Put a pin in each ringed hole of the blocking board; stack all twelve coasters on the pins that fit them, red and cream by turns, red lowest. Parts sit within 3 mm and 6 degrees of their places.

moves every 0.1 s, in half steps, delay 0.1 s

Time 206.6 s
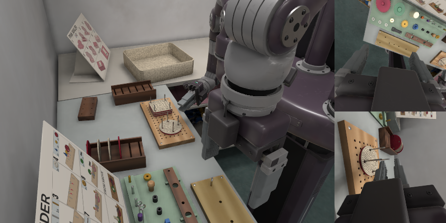C535 R511649473436522426481403487020e550571506 L522575316500600500448500585094e573483349

R442492459507502463500
R440500458507504461500
R440500458509504461500
R442500459509504461500
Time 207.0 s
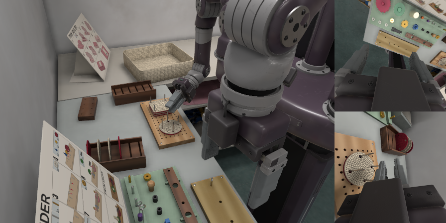C535 R499647464443542429456412483020e536555501 L522575316500600500448500585094e573483350

R442500459509504461500
R443502461509506461500
R443500461509506461500
R443498461509506461500
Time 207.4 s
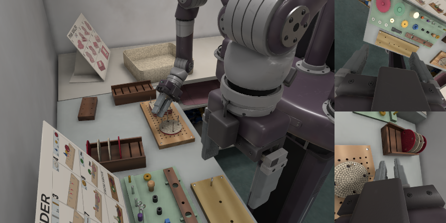C535 R487647455457562434432430479020e519544490 L522575316500600500448500585094e573483350

R440498460509504461500
R440498460509504461500
R440498458509504461500
R442498459509506463500
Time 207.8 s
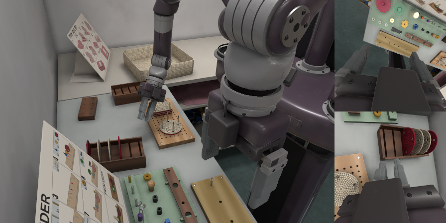C535 R475647447475576440415453477020e504536477 L522575316500600500448500585094e574483350

R444496459509504463500
R445496460509504463500
R445494460509504463500
R449494461507506463500
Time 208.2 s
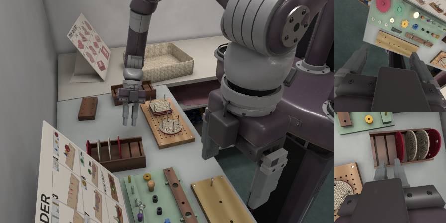C535 R463647438496584446405480476020e490533465 L522575316500600500448500585094e574483350

R459496469507504469500
R473498482505504480500
R488498493502502491500
R498498499
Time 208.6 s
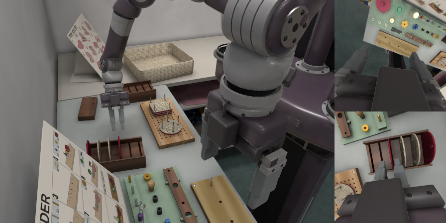C535 R455646432511586451402500478020e481535457 L522575316500600500448500585094e574483350

hold
hold
R500498502
hold
hold
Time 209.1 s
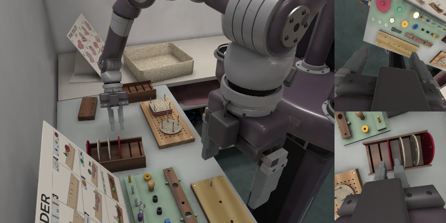C535 R455646432511586450402500478020e481535457 L522575316500600500448500585094e574483350

R500498502
hold
R500498502
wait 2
R502504501
R502510500
R503526495
R504540493500500498500
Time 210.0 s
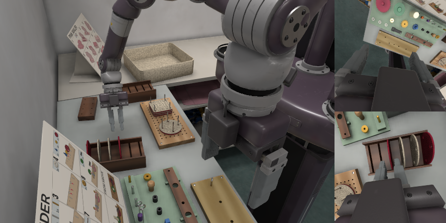C535 R455647432511586450402500478020e481536457 L522575316500600500448500585094e574483350

R504548493
R504548493
R503534495
R501518498
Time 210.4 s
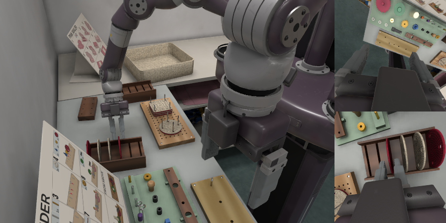C535 R455656430513586450402501478020e479544456 L522575316500600500448500585094e574483350

hold
hold
R502498501500502500480
hold
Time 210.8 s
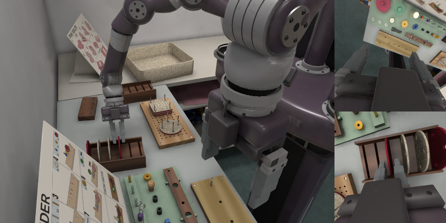C535 R456659429512586450402501478020e479546455 L522575316500600500448500585094e574483350

hold
hold
hold
hold
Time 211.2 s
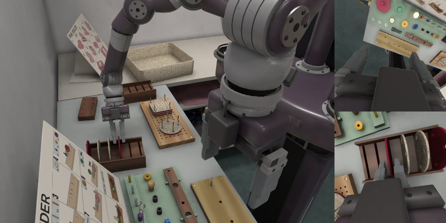C535 R456659429512586450402501479009e479546455 L522575316500600500448500585094e574483350

R500498502
R500490502
R500478502
R502452501
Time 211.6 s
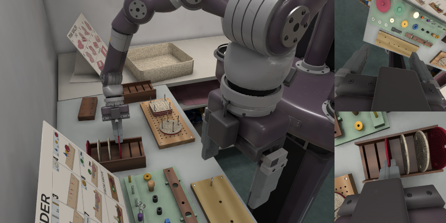C535 R456658429512586450402501479004e479546455 L522575316500600500448500585094e574483350

R502430501
R505428505499498502500
R508440508498498507500
R519468518494498516500e531468515 Le495504497
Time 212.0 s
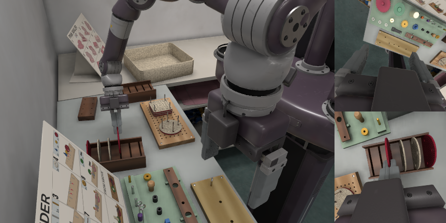C535 R456646430511586450402500479004e481535455 L522575316500600500448500585094e574483350

R530492529492498527500
R538508538492498533500
R541510541492496535500
R541510541490496535500
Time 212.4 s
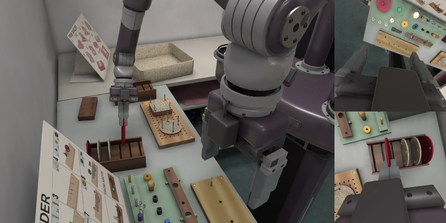C535 R461643434497584446404483478004e489530461 L522575316500600500448500585094e574483350

R541510539490496535500
R541510539491496537500
R540508537491496537500
R542508537489496538500
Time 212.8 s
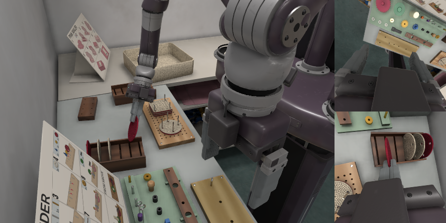C535 R469645442477577440412457478004e499533471 L522575316500600500448500585094e574483350

R541508539489498538500
R541508539491498537500
R543508539491498537500
R544508536491496537500
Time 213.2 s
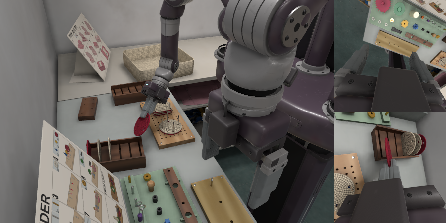C535 R478646450459563434428433481004e510542482 L522575316500600500448500585094e574483350

R542506537491496537500
R543506539490496535500
R543506539489498536500
R543506539489498536500
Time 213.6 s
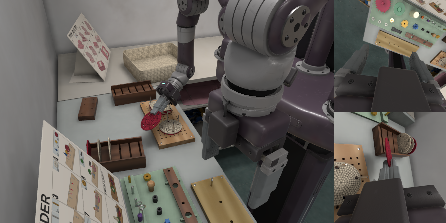C535 R487647457446545429449415485004e522553494 L522575316500600500448500585094e574483350

R545506538490496535500
R545506538491496537500
R543506539491496537500
R542510537490498534500
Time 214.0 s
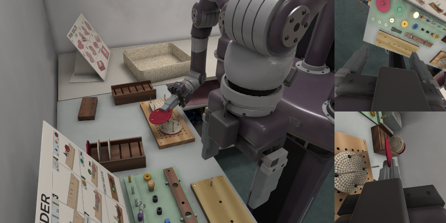C535 R496648465437524426474404492004e535567502 L522575316500600500448500585094e574483350

R539514533491498531500
R529516524493498522500
R516516514495498514500
R506512507
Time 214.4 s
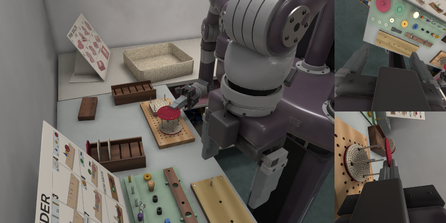C535 R504651471435505424496400498004e543581504 L522575316500600500448500585094e573483350

hold
hold
hold
hold
hold
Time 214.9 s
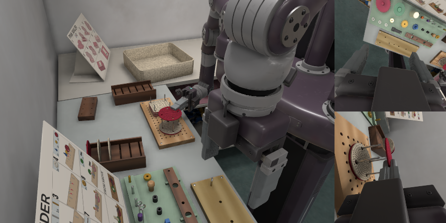C535 R504652472435503424498400498004e544583504 L522575316500600500448500585094e573483350

R500502502
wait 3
R502502501502500500500
R502504501503500497500
R502508501503500495500
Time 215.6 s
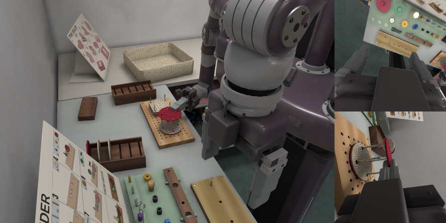C535 R504653472435503424497400498004e544584504 L522575316500600500448500585094e573483350

R502512501505500495500
R502518501
R502522501
R500528502501502498500
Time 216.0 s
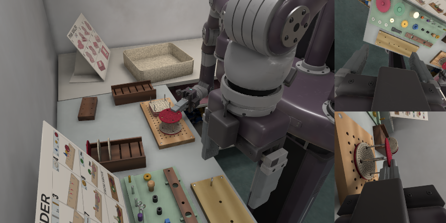C535 R505655471435508424494400495004e544584504 L522575316500600500448500585094e573483350

R500532502505502495500
R501532504509500494500
R500528502509500494500
R500520502507500494500
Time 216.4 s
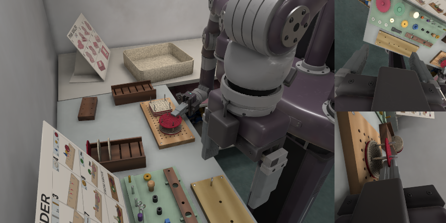C535 R505660471435510425492401493004e544588503 L522575316500600500448500585094e573483350

R500512502
R500506502501500498500
hold
hold
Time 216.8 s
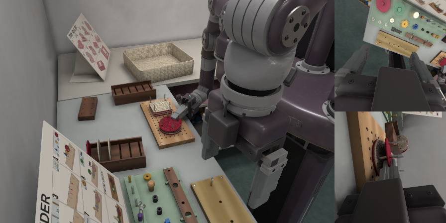C535 R505664471436516425489401489004e544588503 L522575316500600500448500585094e573483350

R500500502500500500511
R502500501
hold
hold
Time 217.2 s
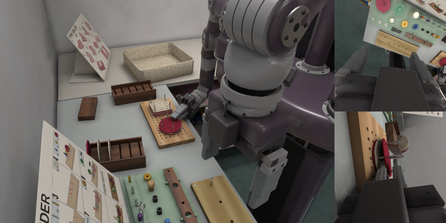C535 R505664471436516425488401489015e544588503 L522575316500600500448500585094e573483350

hold
R507500504
R517498508
R533498514
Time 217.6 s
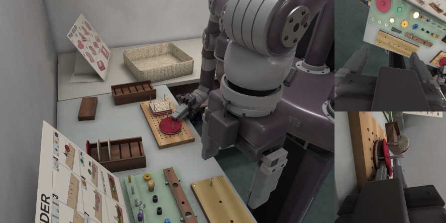C535 R506664472436516425488401489015e545588503 L522575316500600500448500585094e573483350

R546496519
R544490518
R532480512
R516452506
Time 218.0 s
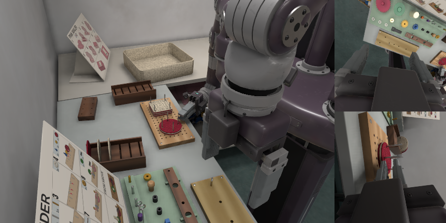C535 R514663475435516425488401489015e551587504 L522575316500600500448500585094e573483350

R502428500501498498505e497422505 Le498502499
R481422490501500489500
R464432478503502481500
R446458464505502470500
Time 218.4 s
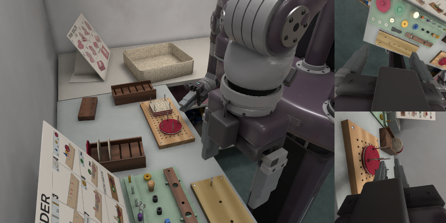C535 R512649474436521426483402487020e551573505 L522575316500600500448500585094e573483350

R434482459507502463500
R431496456507504461500
R431502456507506461500
R433502457509506461500
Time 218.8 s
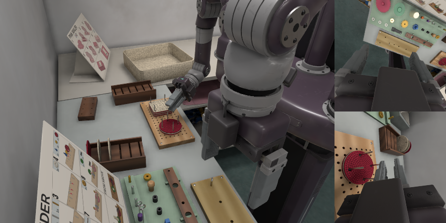C535 R501646466442538428462409483020e537556500 L522575316500600500448500585094e573483350

R433502457509504461500e409446451 Le498502499
R433502457509504461500e408450445 Le498504499
R433502457509506461500
R433500457509506463500
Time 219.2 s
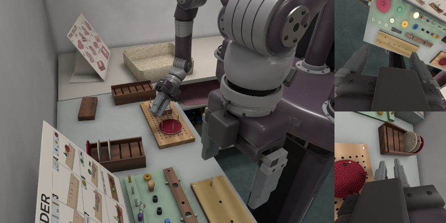C535 R485647456456560433435428478020e519545490 L522575316500600500448500585094e574483350

R433498457509506463500
R433498457509504461500
R433498457509504461500
R433498457509506463500
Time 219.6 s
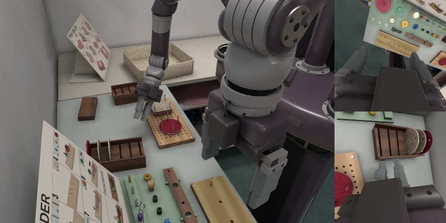C535 R473647448470573439418447476020e503537476 L522575316500600500448500585094e574483350

R433498457509506463500
R435496457509504461500
R435496457509504461500
R438496458507506463500
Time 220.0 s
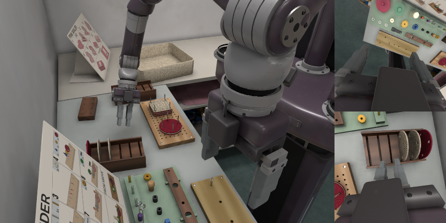C535 R457646437494584445406478476020e489534465 L522575316500600500448500585094e574483350

R443496463506506467500
R461496475506504476500
R480498487504502484500
R493498496
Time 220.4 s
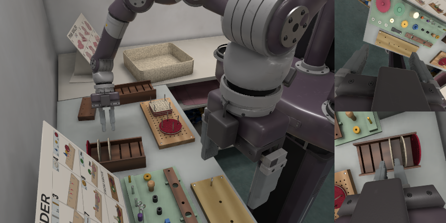C535 R447646431511586450403500478020e479538456 L522575316500600500448500585094e574483350

R500498500
hold
hold
R500504502
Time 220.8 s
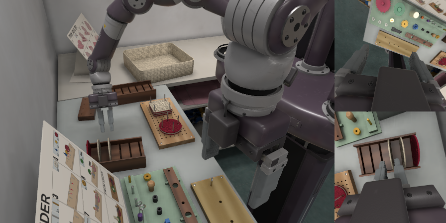C535 R446646430512586451402501478020e478539455 L522575316500600500448500585094e574483350

R500510500
R501524496
R502538493
R504548491499502502500
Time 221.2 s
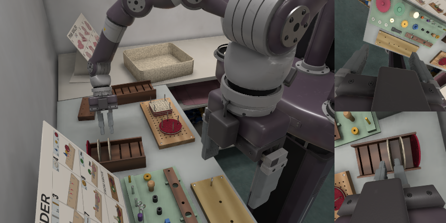C535 R446650429512586450402501478020e478541455 L522575316500600500448500585094e574483350

R504546491
R503534495
R502518500500500500500
hold
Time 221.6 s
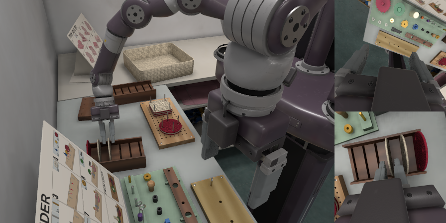C535 R447658428511586450402500479020e477549454 L522575316500600500448500585094e574483350

R502500500
hold
R502500501500500500480
hold
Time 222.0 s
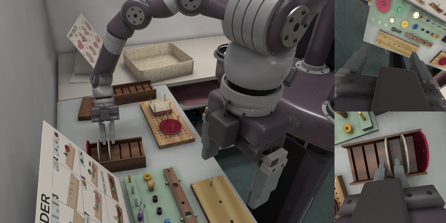C535 R447658427511586450402500479018e477550454 L522575316500600500448500585094e574483350

hold
R500498502
R500494502
R500486502
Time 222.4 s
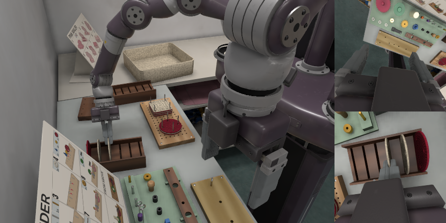C535 R447658428511586450402501479004e477550454 L522575316500600500448500585094e574483350

R502466501
R502438501
R505426503499500502500
R508432506499498504500
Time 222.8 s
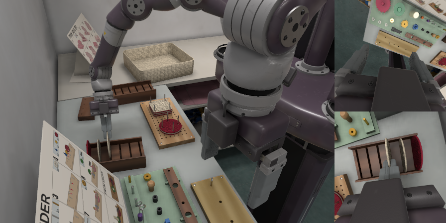C535 R447650428510586450402500479004e478543454 L522575316500600500448500585094e574483350

R516452513496498509500
R529480524493498520500
R540502535491498529500
R546510542492498533500
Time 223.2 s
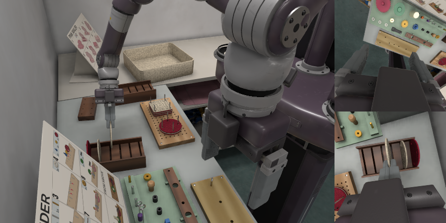C535 R451642431502585447403488478004e482532456 L522575316500600500448500585094e574483350

R548512543492498535500e550506541 Le497502497
R550512541491496537500
R550510541491496537500
R549508539491496537500
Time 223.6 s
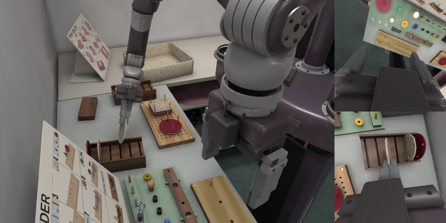C535 R460644439481579441410462479004e492533465 L522575316500600500448500585094e574483350

R550510541491496537500
R550510541491496537500
R551508539490496535500
R549508539490496535500
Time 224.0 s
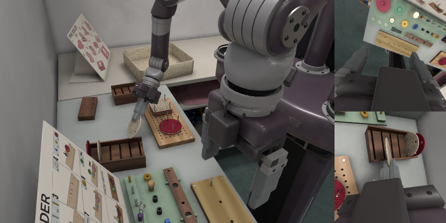C535 R469646446465568436422441480004e502539476 L522575316500600500448500585094e574483350

R551508539491496537500
R552508541489496538500
R551506539489498536500
R552506541490498535500
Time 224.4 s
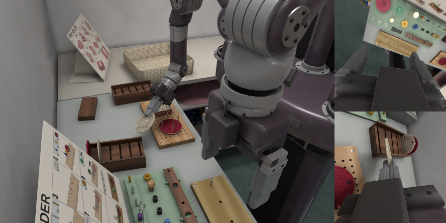C535 R481647454448549430444419485004e514549489 L522575316500600500448500585094e574483350

R552506541491496537500
R552506541491496537500
R551506539490496535500
R552506541490496535500
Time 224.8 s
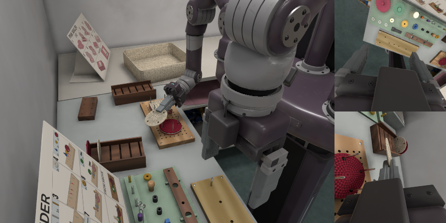C535 R492648462439529427467406490004e528561499 L522575316500600500448500585094e574483350

R552508541490496535500
R551512539490496534500
R541516531492496527500
R525520518494498518500
